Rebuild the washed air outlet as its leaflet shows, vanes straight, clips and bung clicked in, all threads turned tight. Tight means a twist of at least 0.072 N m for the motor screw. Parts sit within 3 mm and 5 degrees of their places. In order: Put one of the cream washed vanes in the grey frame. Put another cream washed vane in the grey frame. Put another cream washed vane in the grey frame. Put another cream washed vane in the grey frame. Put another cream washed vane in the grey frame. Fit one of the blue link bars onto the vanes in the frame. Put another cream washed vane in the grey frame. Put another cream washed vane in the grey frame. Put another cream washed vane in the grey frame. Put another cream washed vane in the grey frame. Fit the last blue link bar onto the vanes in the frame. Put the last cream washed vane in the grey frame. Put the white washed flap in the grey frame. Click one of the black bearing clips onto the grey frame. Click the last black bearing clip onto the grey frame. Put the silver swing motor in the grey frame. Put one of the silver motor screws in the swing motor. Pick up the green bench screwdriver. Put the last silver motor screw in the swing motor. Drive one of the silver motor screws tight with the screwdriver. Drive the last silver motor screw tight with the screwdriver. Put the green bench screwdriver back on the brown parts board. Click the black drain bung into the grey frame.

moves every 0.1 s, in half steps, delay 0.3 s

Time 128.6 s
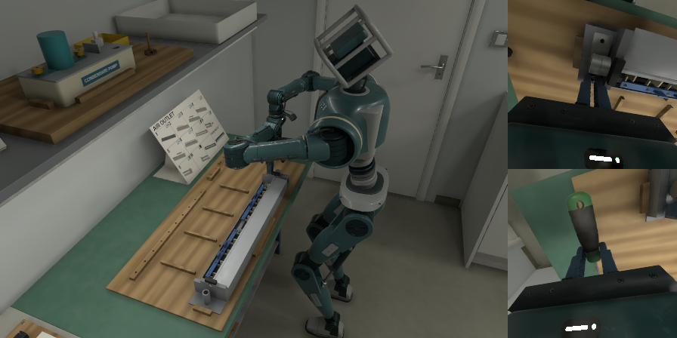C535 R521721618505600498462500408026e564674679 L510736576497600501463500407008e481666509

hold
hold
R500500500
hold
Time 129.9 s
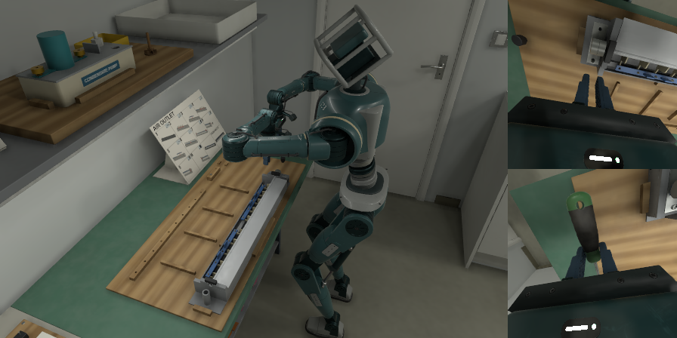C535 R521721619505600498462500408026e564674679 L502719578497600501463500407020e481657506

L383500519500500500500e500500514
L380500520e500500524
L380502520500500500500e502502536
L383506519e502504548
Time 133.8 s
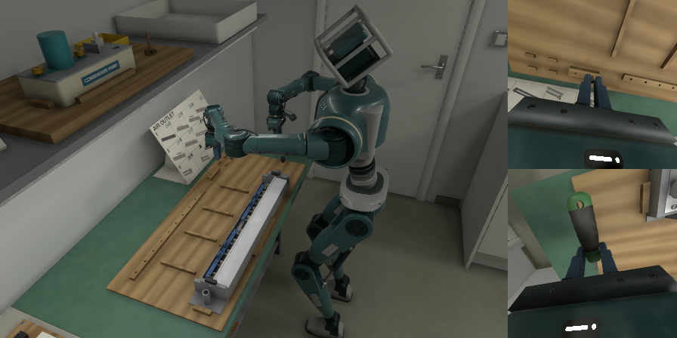C535 R521721619505600498462500408026e564674679 L457720585499600501463500407008e481658513

L616502475
L618502476
L618502476e499500504
L617502478e500498514
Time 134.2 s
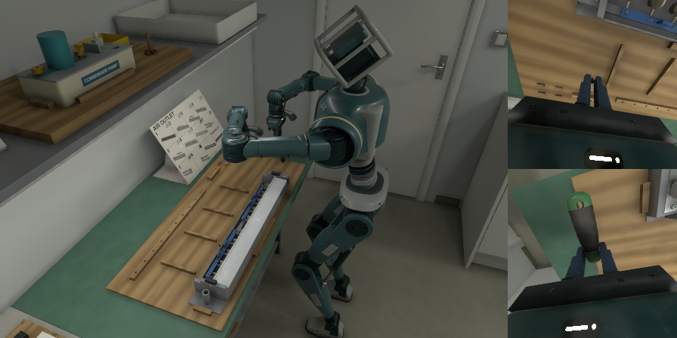C535 R521721619505600498462500408026e564674679 L482719580498600501463500407008e481657504

L615504477e500502524
L610510478e502508536
L583534483
L551556490500500497500
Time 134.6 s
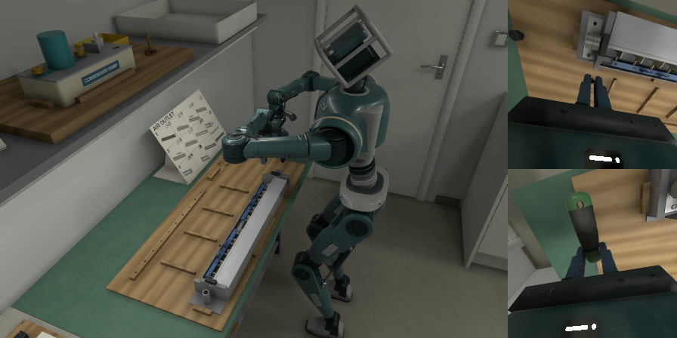C535 R521721619505600498461500408026e564674679 L510720574499600501463500407008e481657506

L523556495
L508542499
L502522501
hold
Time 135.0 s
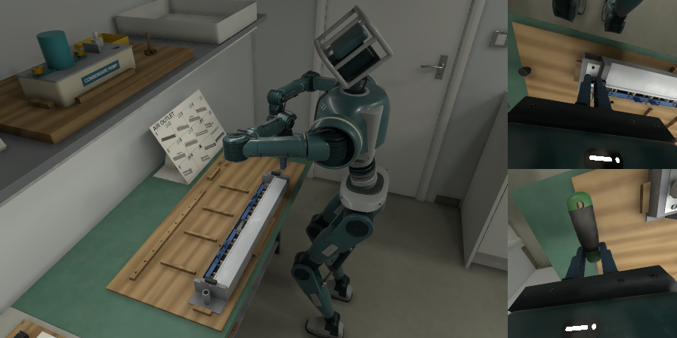C535 R521721619505600498462500408026e564674679 L525726571499600500463500407008e481661511

hold
L500500500
hold
hold
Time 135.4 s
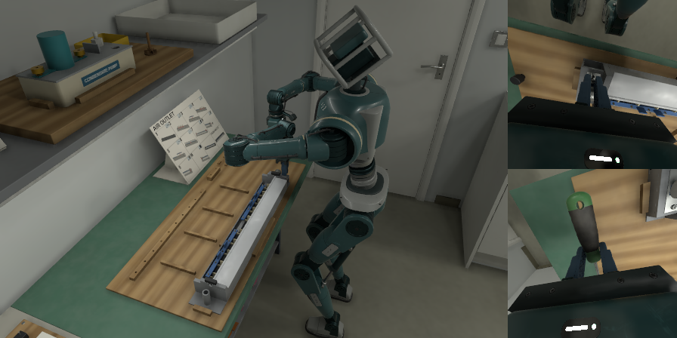C535 R521721619505600498462500408026e564674679 L526732571500600501463501407008e481665511

hold
L498502499499500502500
L500506497499498504500
L500508497
L500508497
L498510499
L500510500
L500510500
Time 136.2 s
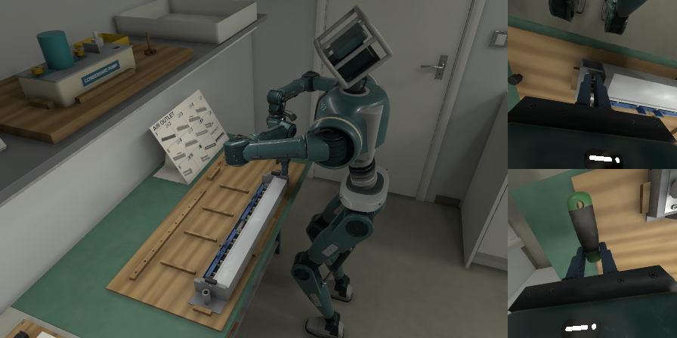C535 R521721619505600498462500408026e564674679 L526733570498600500464499407008e481665512

L500510500
L500508500
L500500500
hold
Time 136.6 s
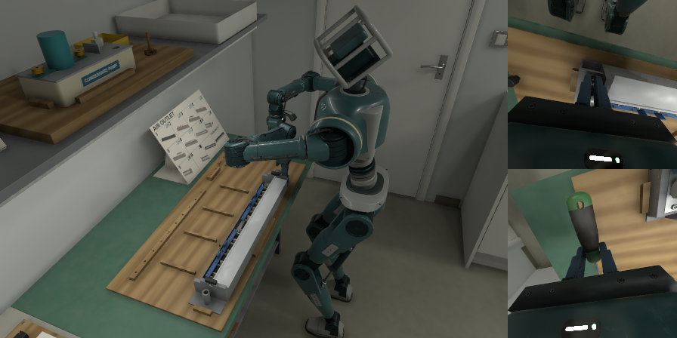C535 R521721619505600498462500408026e564674679 L525735570498600500464499407008e481667512

hold
hold
hold
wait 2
L503498500502502501500
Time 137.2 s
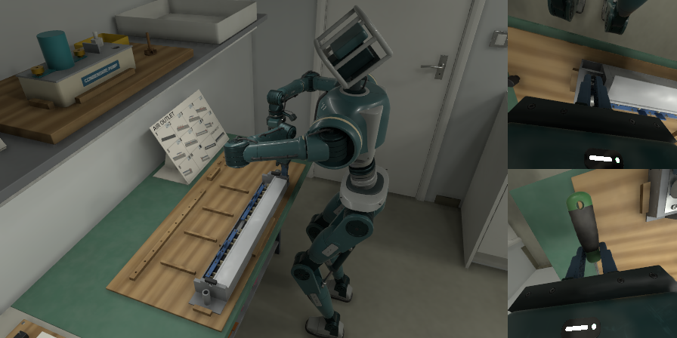C535 R521721619505600498462500408026e564674679 L525735570498600500464500407008e481667512

L503500500
L500504500
L500506500
hold
L500500500
hold
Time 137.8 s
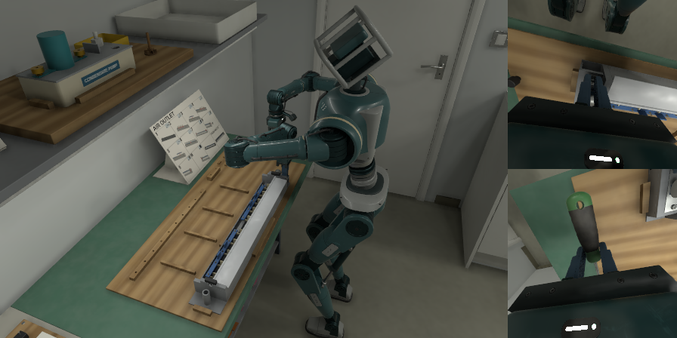C535 R521721619505600498462500408026e564674679 L526735570497600501463500407008e481667512

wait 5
L500500500500498500500
hold
L499502502
L499506502
hold
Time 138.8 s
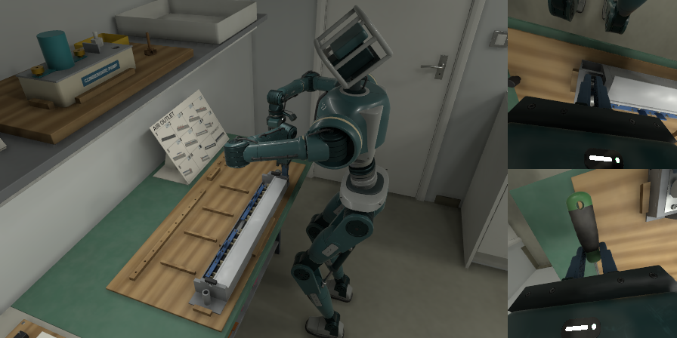C535 R521721619505600498462500408026e564674679 L526735570497600501464500407008e481667512

L500500500
hold
hold
hold
hold
